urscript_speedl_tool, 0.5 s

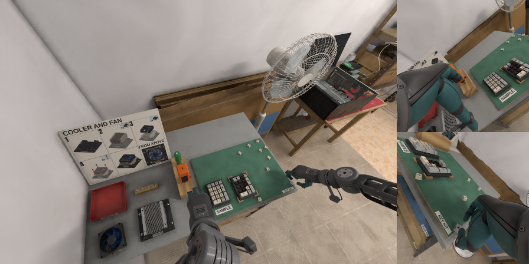R 465 766 262, 0 100 0, -73 0 68, 10, tips 18 29 106, 18 65 107, 7 43 74, -10 41 66. L 16 551 88, 0 100 0, 23 0 -97, 96, tips 15 12 123, 21 -106 124, 4 -106 125, -13 -107 122. Base. Camera 799, 0 81 59, 100 0 0

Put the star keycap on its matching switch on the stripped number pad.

speedl(in_tool([0.001, 0.005, 0.036, 0.00, 0.00, -0.02]), a=5) # right
rq_move(227) # right
set_thumb([0.000, 0.000, 0.000]) # right
set_index([0.000, 0.000, 0.000]) # right
set_middle([0.000, 0.000, 0.000]) # right
set_ring([0.000, 0.000, 0.000]) # right
speedl(in_tool([0.000, 0.000, 0.000, 0.00, 0.00, 0.00]), a=5) # left
rq_move(0) # left
set_thumb([0.000, 0.000, 0.000]) # left
set_index([0.000, 0.000, 0.000]) # left
set_middle([0.000, 0.000, 0.000]) # left
set_ring([0.000, 0.000, 0.000]) # left
set_base([0.000, 0.000, 0.000])
